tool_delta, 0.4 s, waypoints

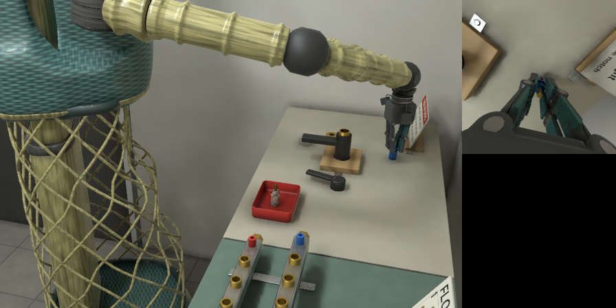R 523 789 1546, 1 100 0, 99 -1 14, 16. Base. Camera 842, 0 47 88, 100 0 0

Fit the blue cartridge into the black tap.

R500500495500500500484 B500500500
